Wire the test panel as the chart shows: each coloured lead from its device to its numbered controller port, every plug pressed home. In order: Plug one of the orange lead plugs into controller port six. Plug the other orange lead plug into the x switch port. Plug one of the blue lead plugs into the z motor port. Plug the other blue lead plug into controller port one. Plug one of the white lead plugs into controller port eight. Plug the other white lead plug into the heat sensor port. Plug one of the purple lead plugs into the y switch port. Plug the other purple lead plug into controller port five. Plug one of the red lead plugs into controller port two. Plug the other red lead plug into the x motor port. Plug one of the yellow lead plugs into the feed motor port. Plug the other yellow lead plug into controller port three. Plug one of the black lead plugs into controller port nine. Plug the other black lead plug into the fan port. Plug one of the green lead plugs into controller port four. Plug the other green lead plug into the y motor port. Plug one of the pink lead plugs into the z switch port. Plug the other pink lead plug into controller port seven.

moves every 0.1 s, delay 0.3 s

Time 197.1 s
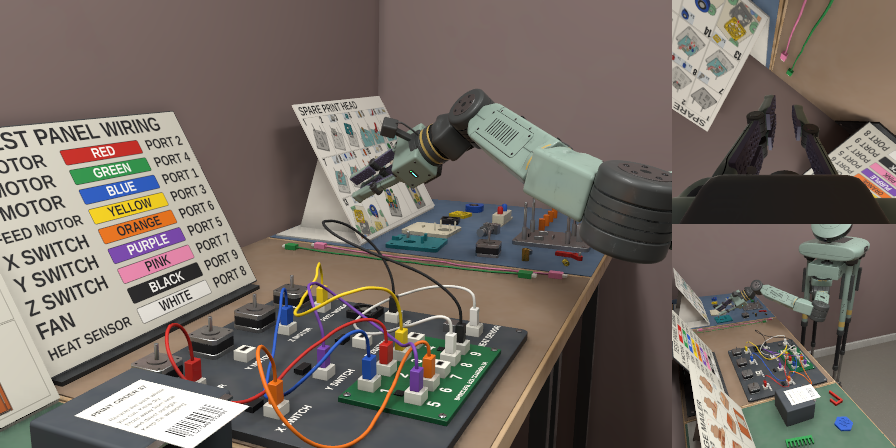C514 R510559563432551553478554419021e579544446

R469523515495504504500
R478516509497501502500
R485510505499500501500
R491506502
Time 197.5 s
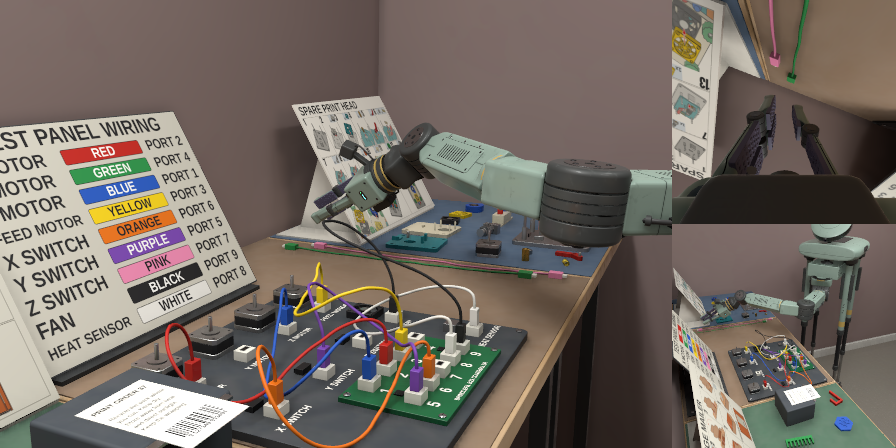C514 R493572576432550553459534415021e572545461

R495503501
hold
hold
hold
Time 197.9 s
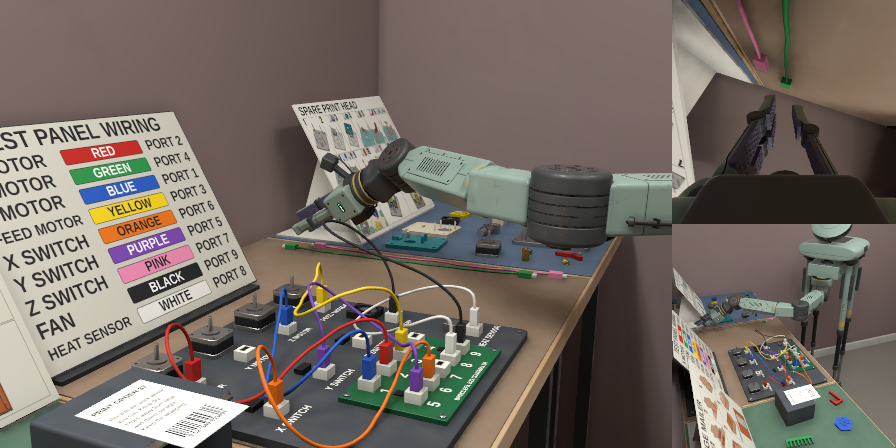C514 R486577579432550553457531415021e570547467

hold
R500500500
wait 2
R499503502500499500500
R497506504
R495511507500498500500
R494515509
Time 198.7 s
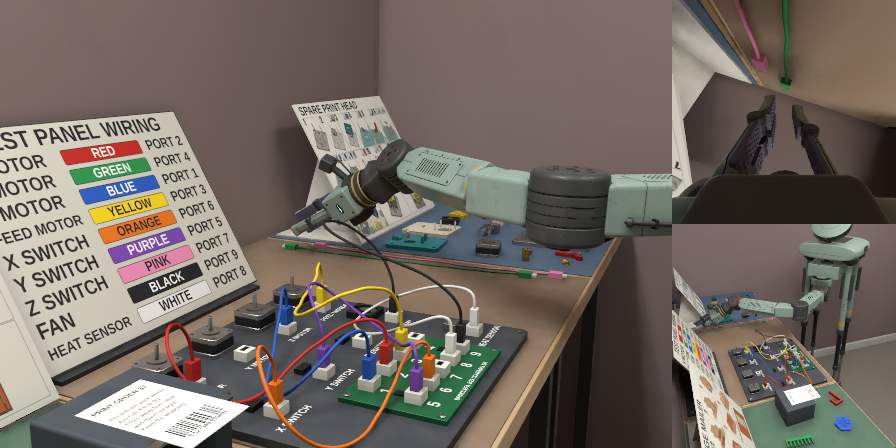C514 R485578579432550553457531415021e570547467

R496515507
R497512503
R497507501
R496505501
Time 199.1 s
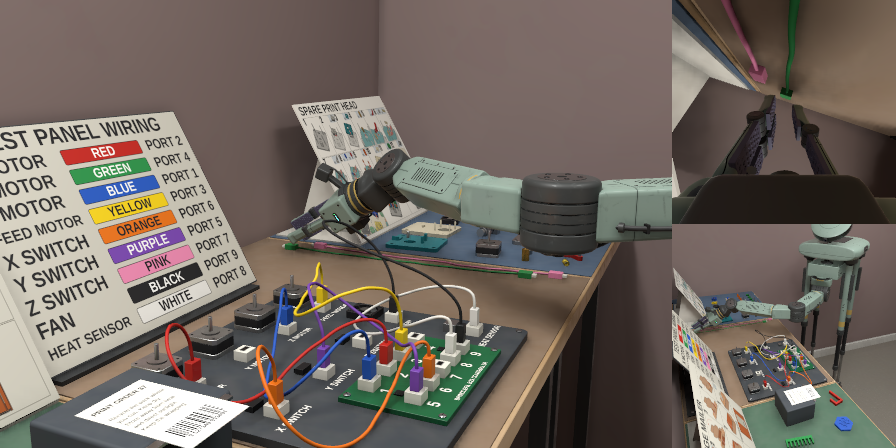C514 R483583582431550551459531414021e569550471

hold
hold
R501501500499500500487
hold
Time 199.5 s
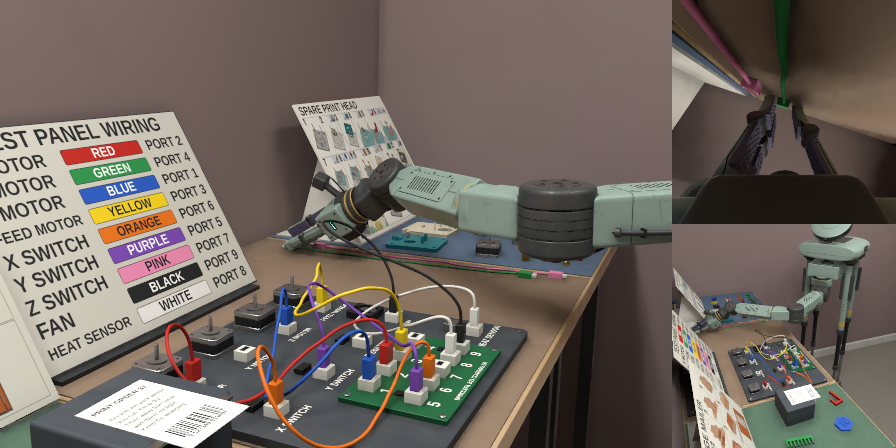C514 R482586583431550551459531414021e569553473

hold
hold
hold
hold
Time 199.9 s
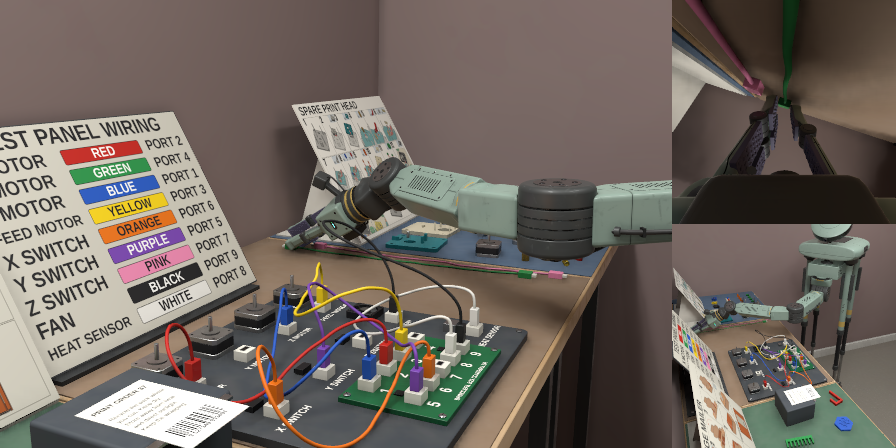C514 R482586584430550551459531414016e568553473

hold
hold
hold
hold
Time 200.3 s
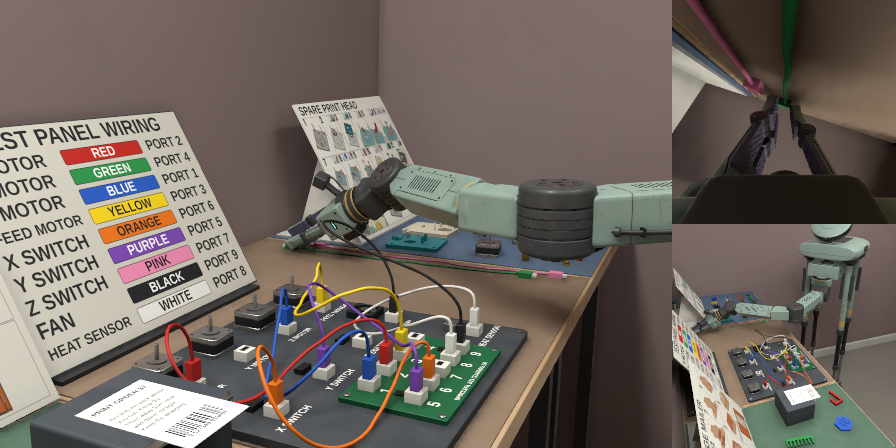C514 R482586584430550551459531414015e568553473

R499492499497499496500
R499481498495499493500
R501466496493500491500
R503458490493500490500
R507452479496497489500e504463499
R512450468499493488500e508465487
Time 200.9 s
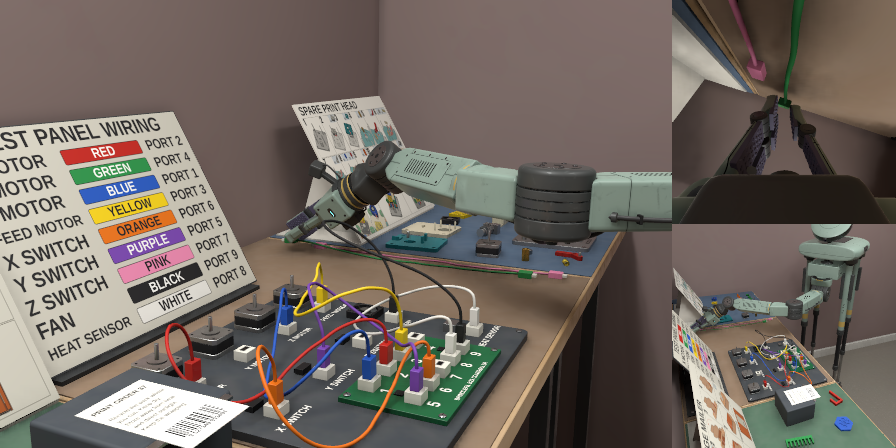C514 R482581583434557548462529412015e568547475

R514450462502488487500e510468483
R514452461505483486500e511471484
R515459456508478485500e513474480
R517465449510474484500e515477474
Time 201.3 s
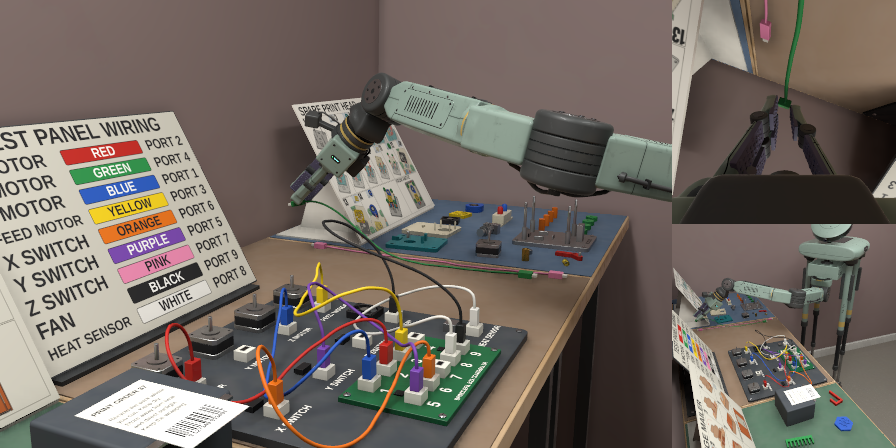C514 R486559572441570541473531409015e570532473

R518478448512472485500e515484470
R518488448513470486500e517489466
R517496450513469488500e517494467
R516500452513469489500e515503468
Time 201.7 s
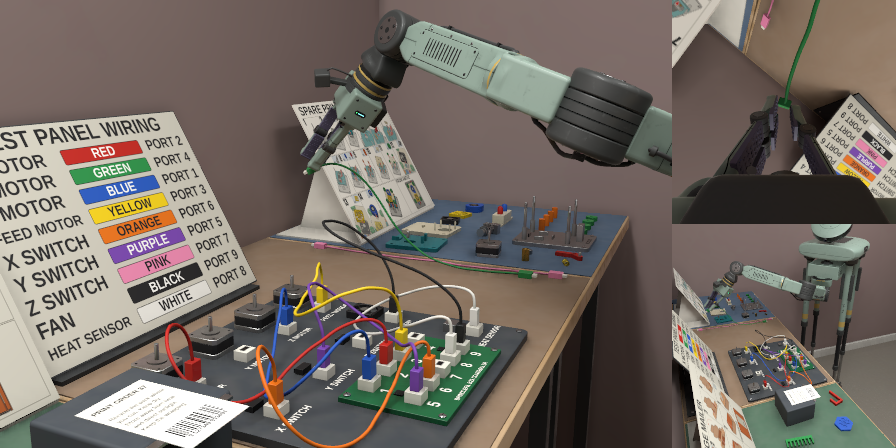C514 R493542552446578531513545412015e576520464

R515501453514469490500e512511470
R515501454514469490500e514508471
R515501455514469491500e518502472
R515501456514468493500e521501472
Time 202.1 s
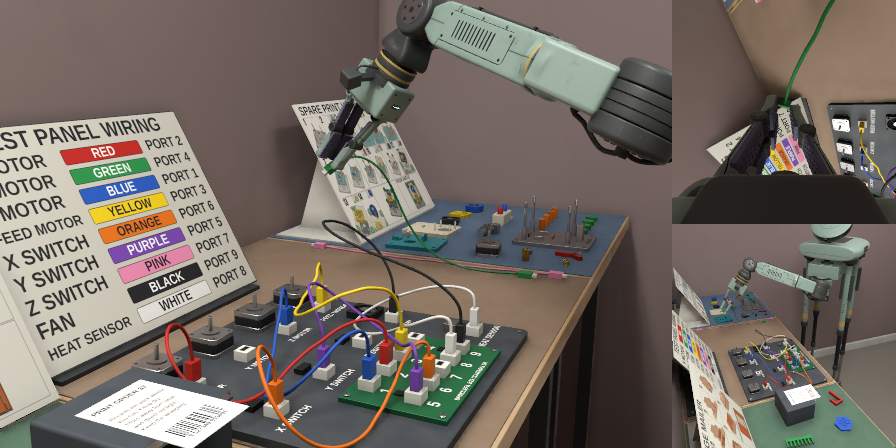C514 R501540531447582523557554438015e583518449

R515500456514468494500e522501473
R515500455515468494500e524501473
R516500455515469494500e525502474
R516501455515469495500e526503475
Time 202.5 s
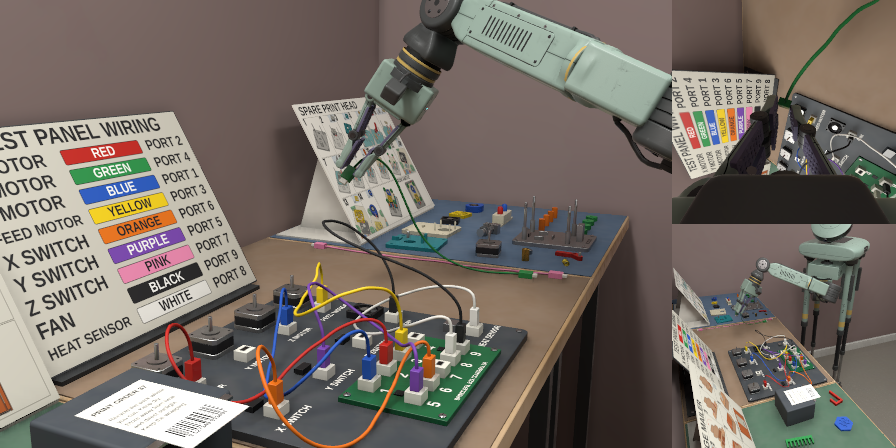C514 R508540511448584516582555484015e591520436

R516500455515469495500e527504476
R517500454516470496500e529506476
R517500451516470496500e532507476
R518501447516469497500e535509476
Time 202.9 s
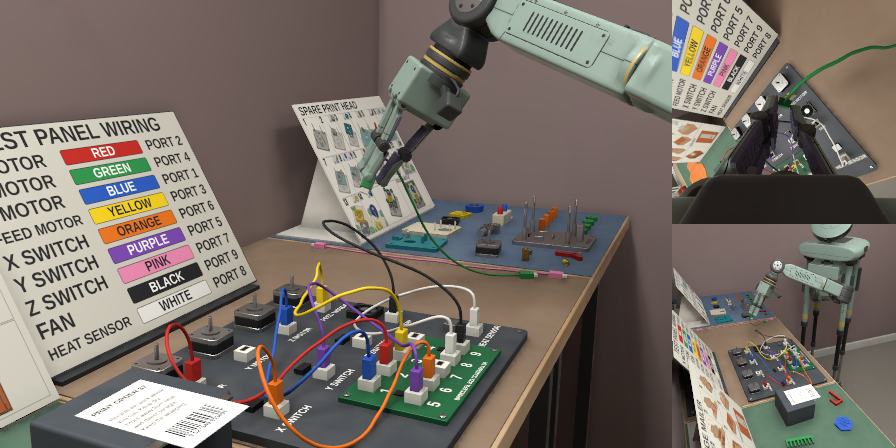C514 R515540491448584511581546536015e602521424

R519507447516471497500e536513477
R519516446516471497500e538519477
R514534460517472497500e531527481
R508549478516475497500e522531486
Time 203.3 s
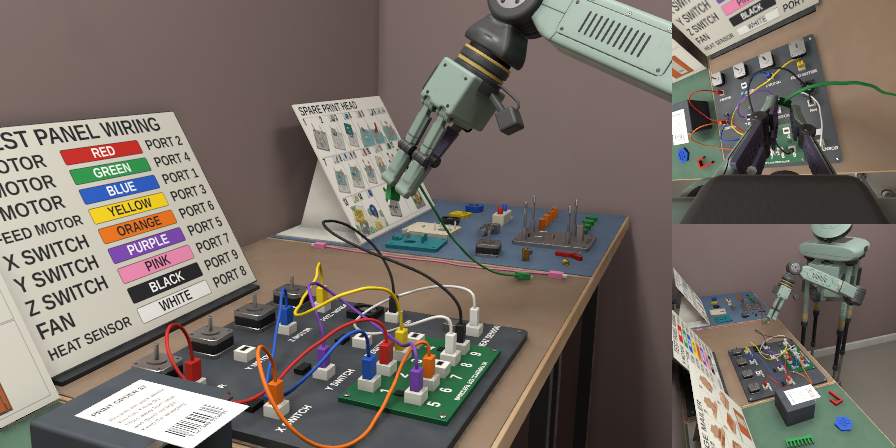C514 R523540469447585508556528578015e617524413

R503551491511482498500e514527491
R501544498506489499500e506525495
R500533501e503519497
R500524501e503512498
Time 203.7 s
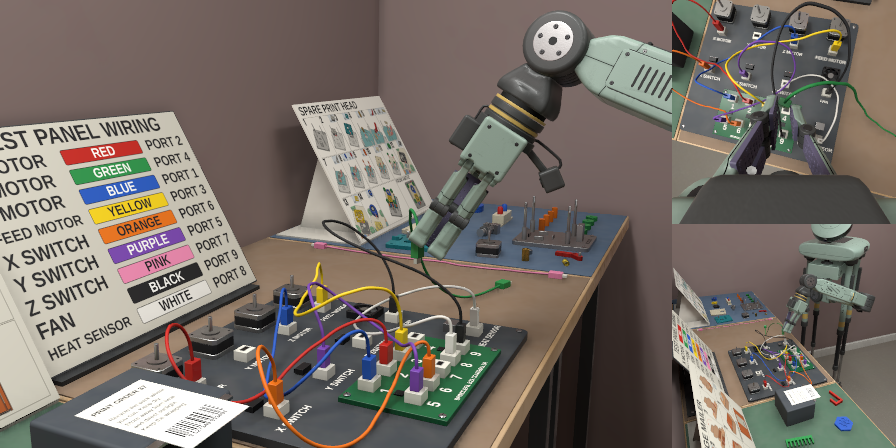C514 R528557454448585508521504598015e630536405

R500514500500500500500
R500507499
R501503500
R501501500
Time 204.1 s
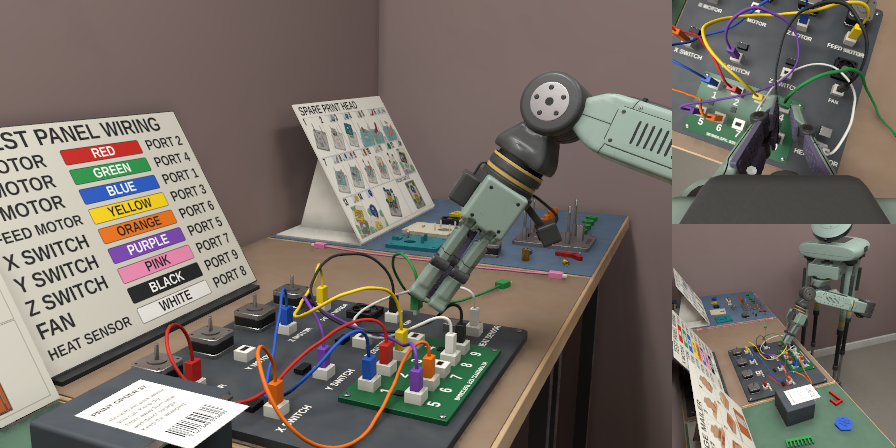C514 R528570454448585507515501599015e633544403

hold
hold
hold
hold
hold
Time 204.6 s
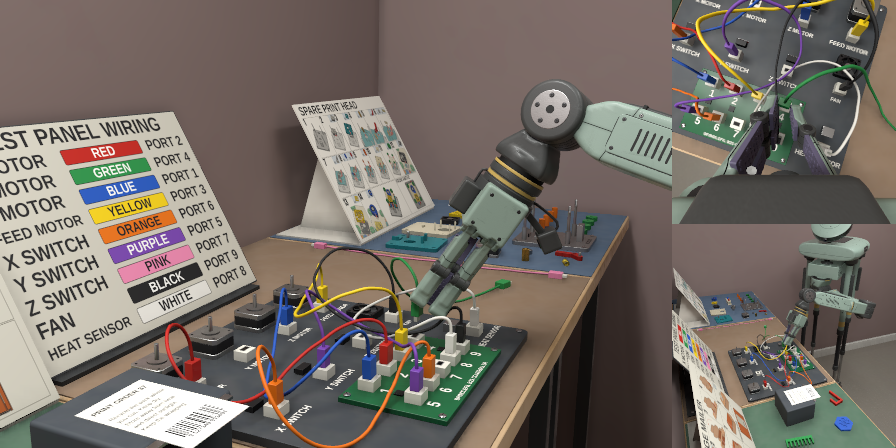C514 R528571454448585507515501599015e633545403

R499504500501499500500
R498508500
R498509500501500499500
R499508501
R500506500
R500505500
R500506500
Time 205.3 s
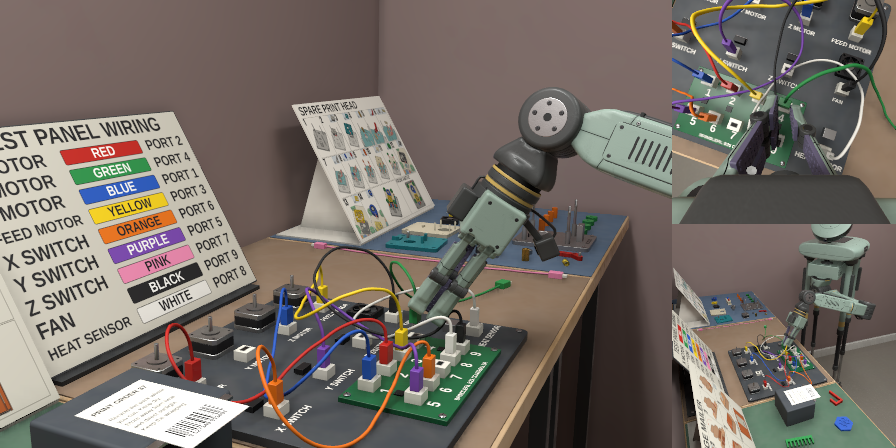C514 R528574454448585508514500599015e633547403

R501507500
R500507500
R500510500
R499512500
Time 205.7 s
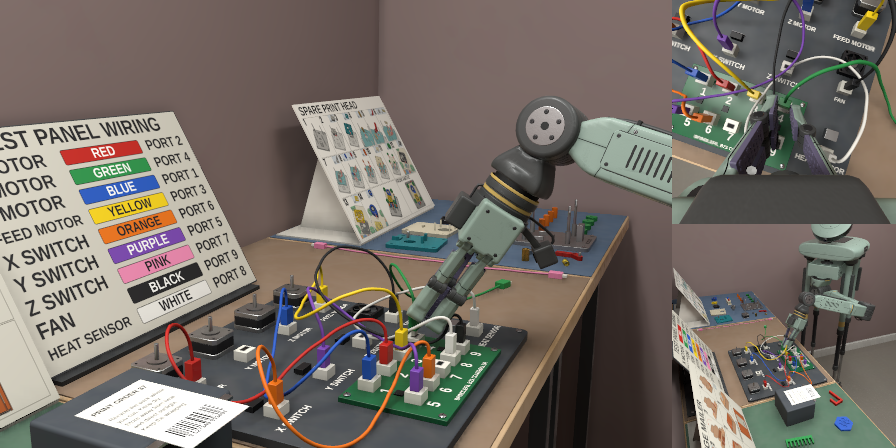C514 R528576454448585508514499599015e633548403

R499514500
R499515500
R499514500
hold
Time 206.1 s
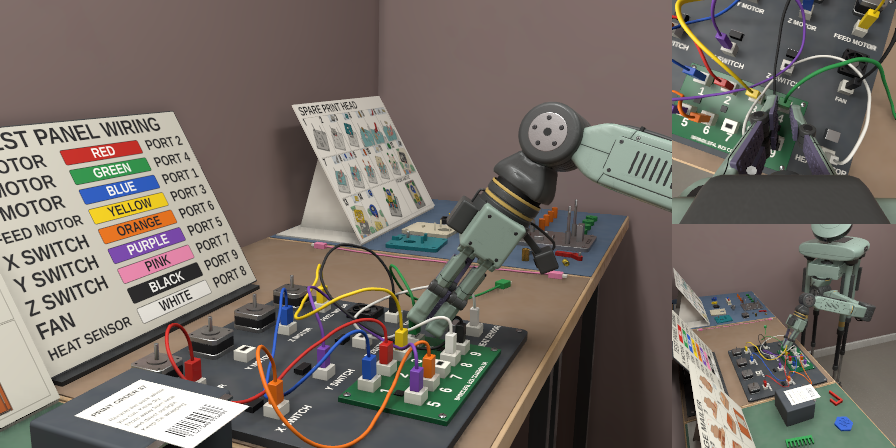C514 R528577454447584508514500599015e633550403

hold
R499510500
R499506500e497495500
R500503500
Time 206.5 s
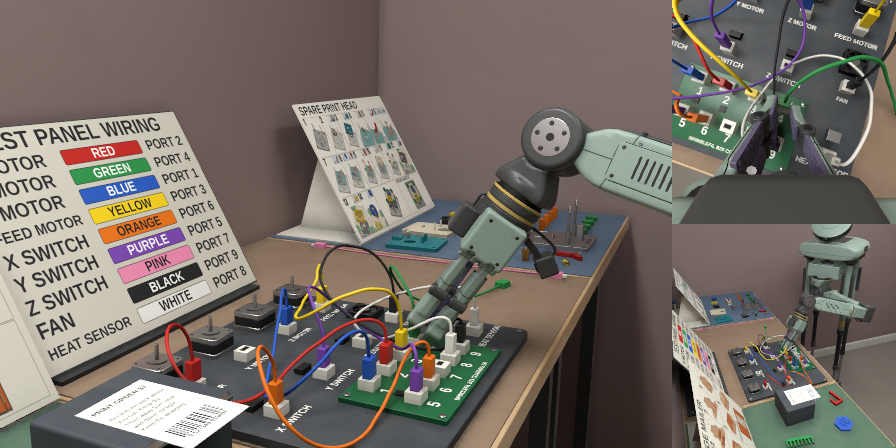C514 R528578454446584508514500599015e634551402

R500502500
R500501500
hold
hold
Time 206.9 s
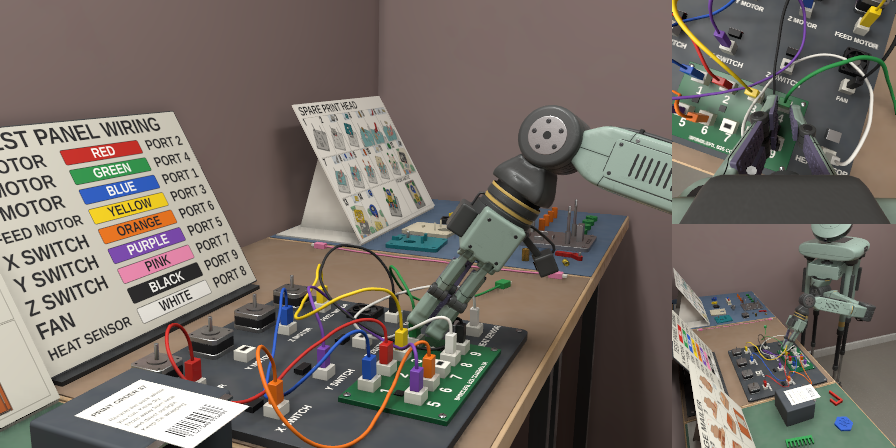C514 R528578454448585508514499599015e633549403

R500501500500500500510
R500501500500500500508
hold
hold
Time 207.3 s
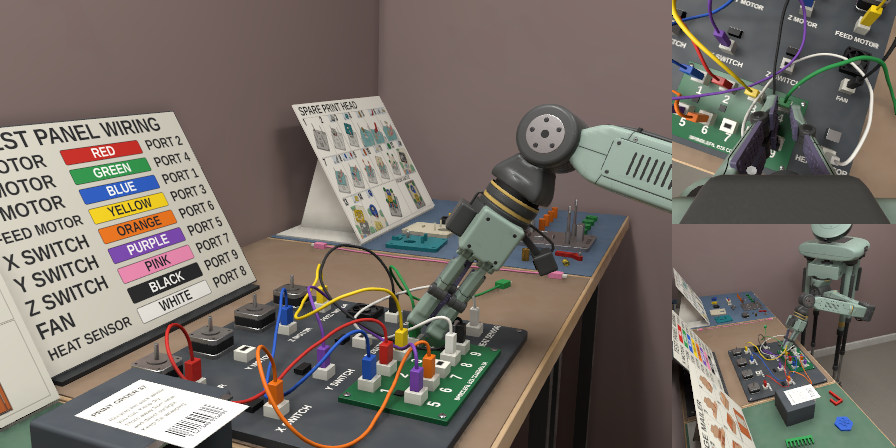C514 R528578454448585508514499599015e633549403

R502498499500500497500
R505492498499500493500
R508484498498500487500
R512475498497499481500
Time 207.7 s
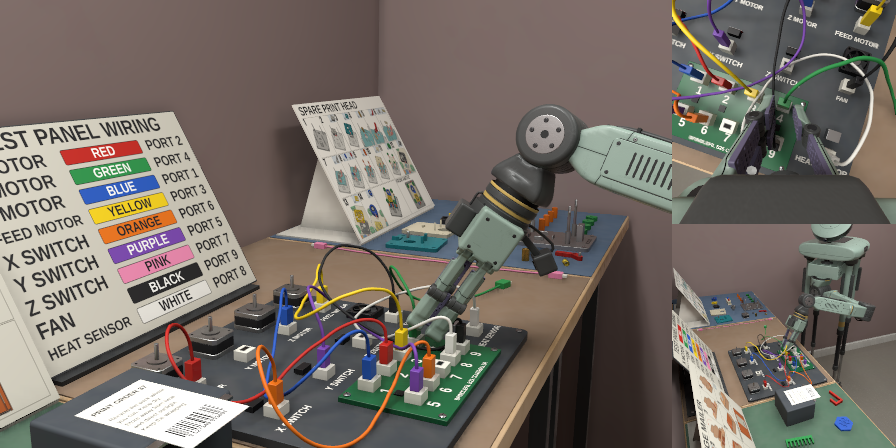C514 R528578455449586508514499599023e633549403

R515463499497499478497e474455516
R517452499497500478500e475452520
R514445501498499483500e479456521
R508441505499496491500e486462519
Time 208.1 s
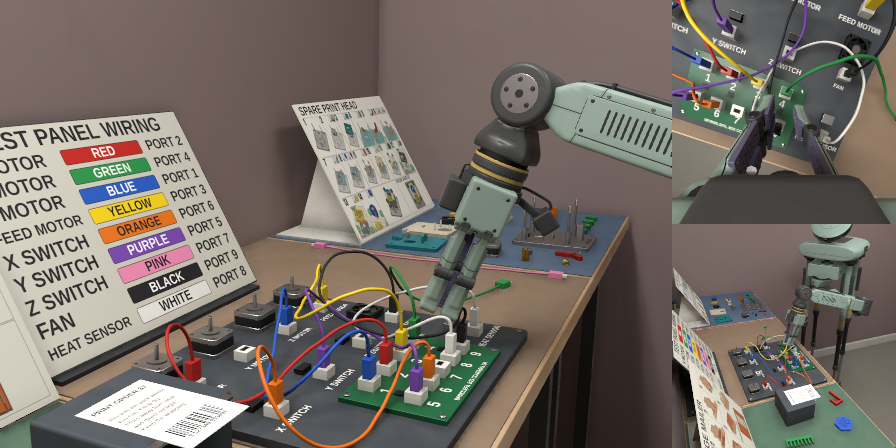C514 R532570453469595505513499599023e627540405

R508453518500493496500e489470517
R514473539501491496500e490478515
R518494553503488495500e489486513
R520506558504484494500e488490512
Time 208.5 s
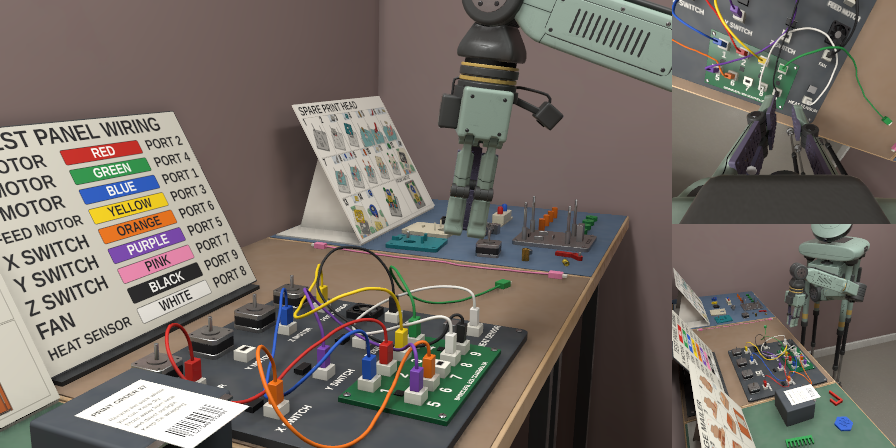C514 R537545455489599502509499600020e618521414

R521511558506480492500e487492512
R521512558507477490500e486493513
R521512558508474488500e485494514
R519512555508472486500e479506512
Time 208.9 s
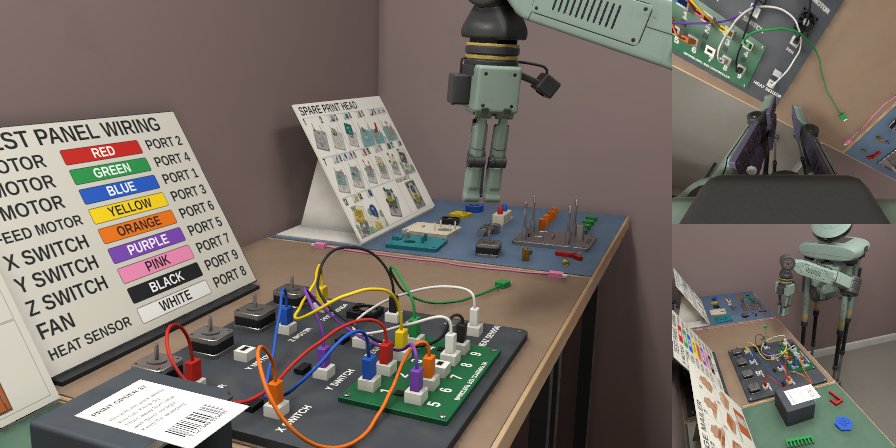C514 R545543478496600505488495599020e614513420

R518511551507471485500e476513511
R517511549507471484500e475519511
R516510545506471483500e479517510
R514509542505472482500e479520510
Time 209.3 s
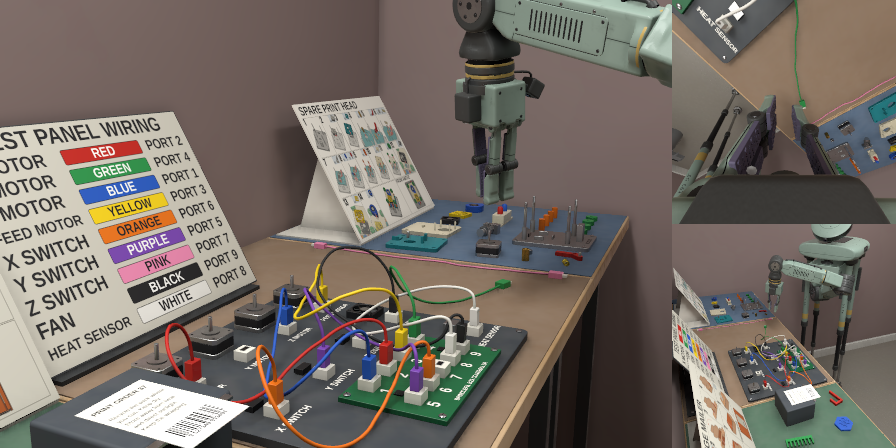C514 R554548502511598517449491586020e606511426

R512508536503475483500e483517508
R509507528502480486500e490508506
R507505521502484489500e495503504
R505504516501489491500e495505503
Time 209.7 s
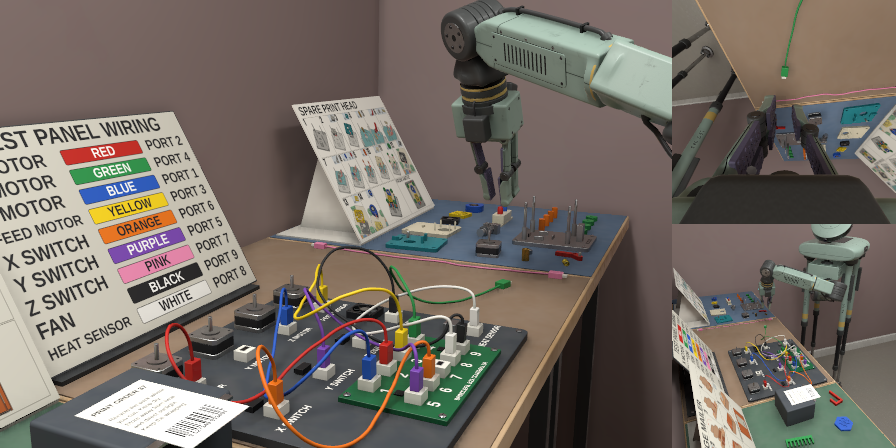C514 R561552522525592531417504556020e596518431

R503503509501493494500e494510502
R502501505501496497500e495512500
R501500503500498499500e496510500
Re498504501
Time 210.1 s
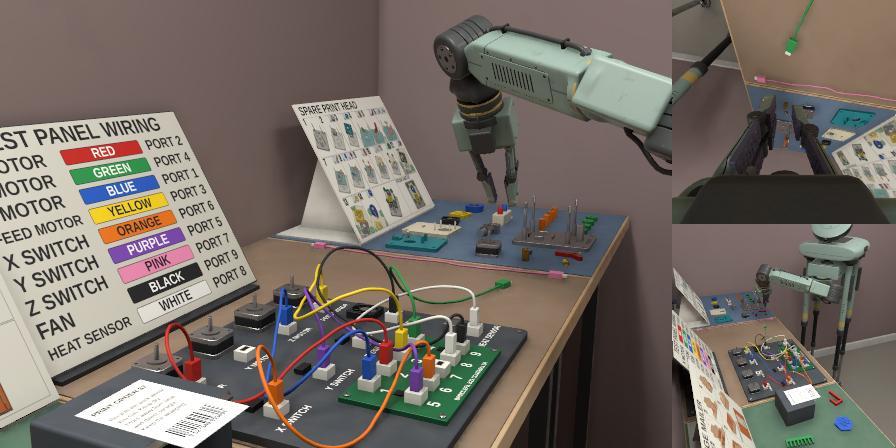C514 R564554530533587538409518538020e593521433

hold
hold
hold
R498508497503503496500
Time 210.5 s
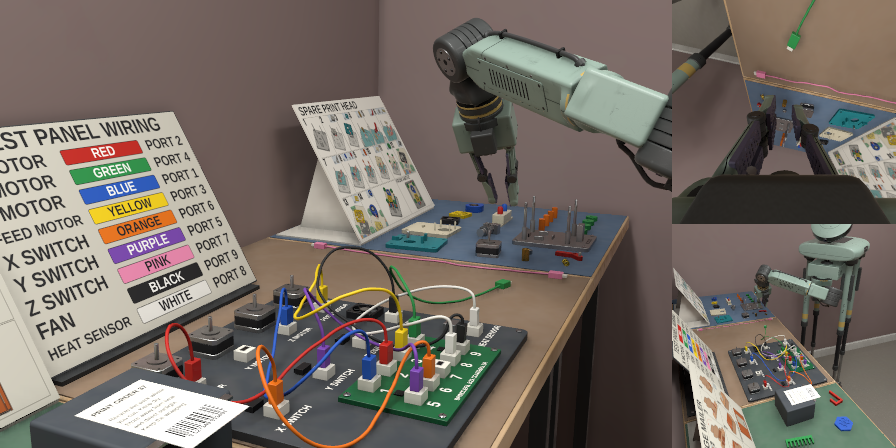C514 R564554532533586539408519535020e591524434

R495517493506506493500
R491527490509509489500
R490533488511512486500
R489537487512513486500
R490534488512511488500e492539507
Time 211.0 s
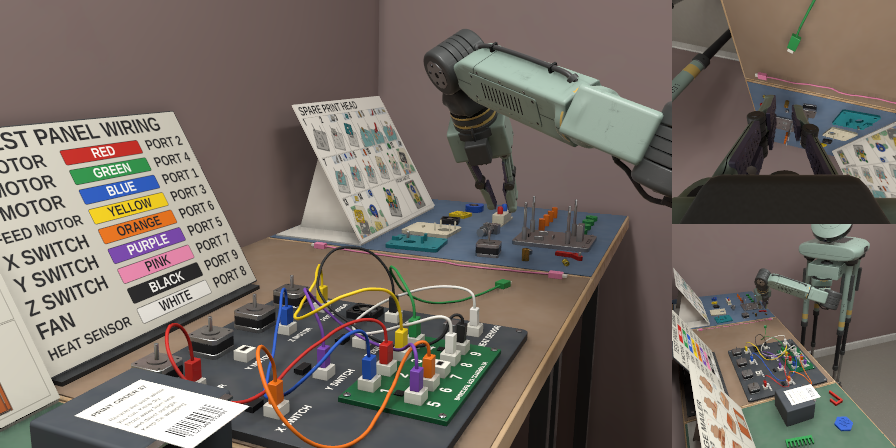C514 R563557530539582541411522540020e590530433

R493525491510508490500e495530507
R495518493507505493500
R497511496503503497500
R499507498502502498500
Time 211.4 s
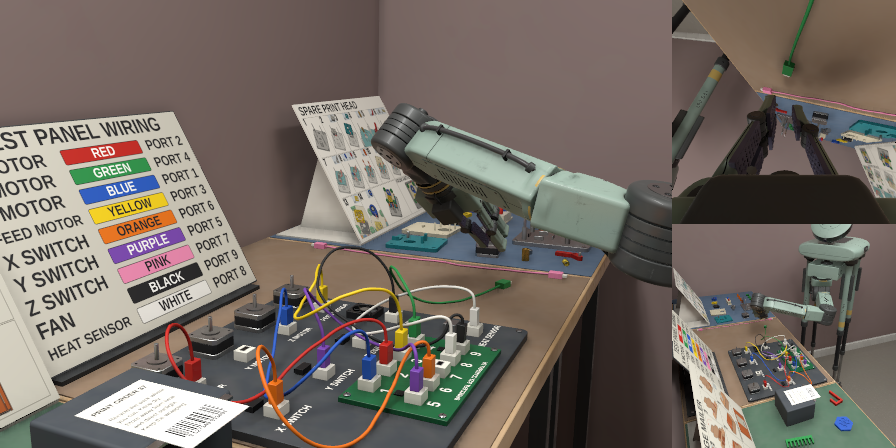C514 R559572525562564546425530559020e585550435

hold
hold
hold
hold
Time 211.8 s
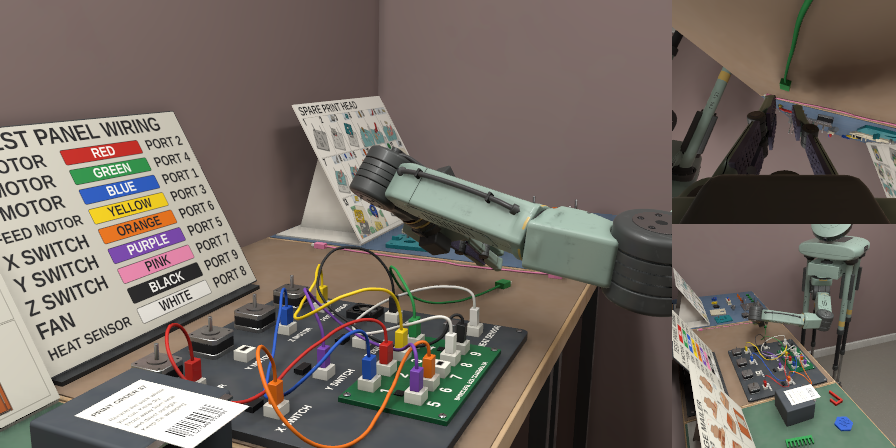C514 R557578522569555546431531566020e584557437

R499500500
hold
hold
hold
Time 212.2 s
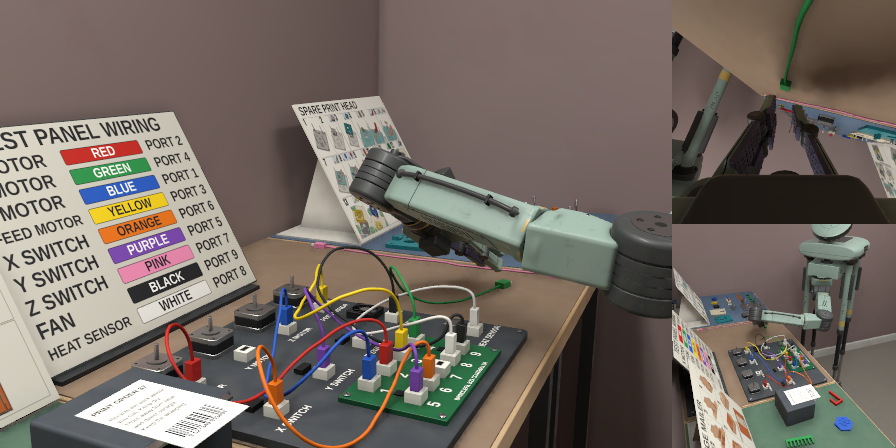C514 R557578523569555546431531566020e584557437

R503502501
R506506502499500500500
R508511502499499500500
R509514503
R507514502
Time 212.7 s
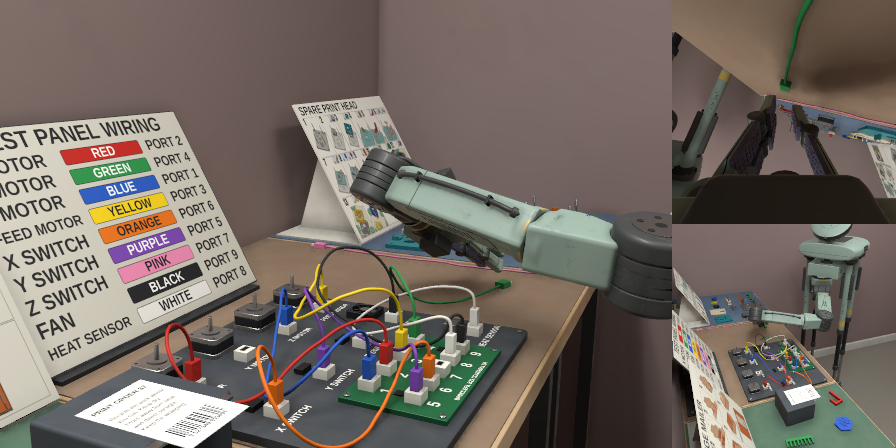C514 R558579523569555546431531566020e584557437

R504511502
R502507502
R503505503
hold
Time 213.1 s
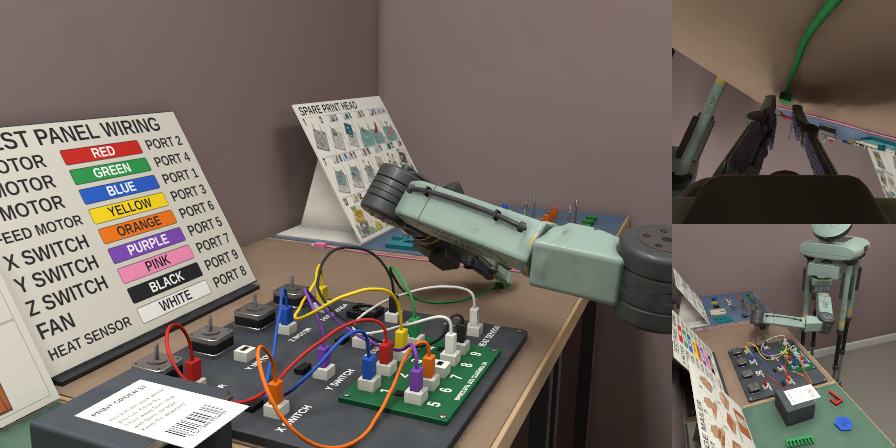C514 R561584524569556546431531565020e586561436

R500501500
R499501500500500501487
hold
R499501500500500500500
R499501500
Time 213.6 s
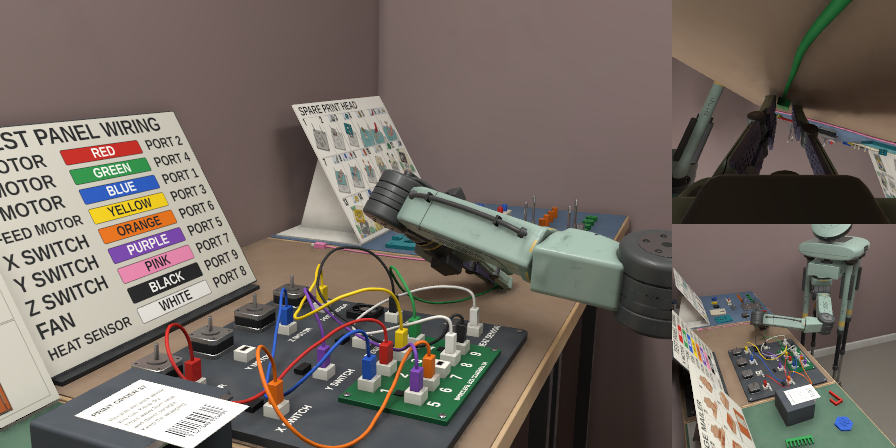C514 R562586525569556546431531565020e586562436

hold
hold
hold
hold
